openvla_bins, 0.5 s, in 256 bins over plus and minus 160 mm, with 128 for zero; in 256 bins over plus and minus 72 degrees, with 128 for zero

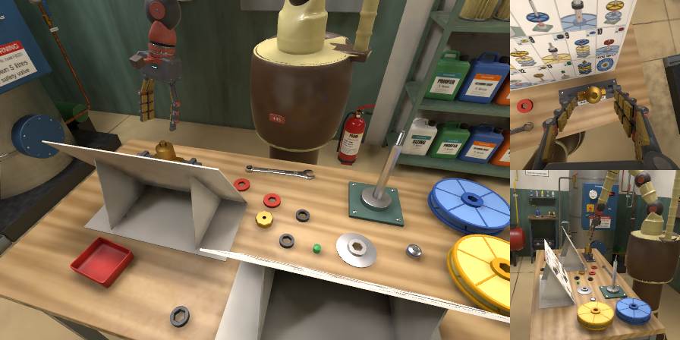R -278 -147 751, -22 83 51, -90 -37 23, 80. Camera 580, -3 -75 -66

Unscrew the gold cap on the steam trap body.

125 150 147 136 136 120 154
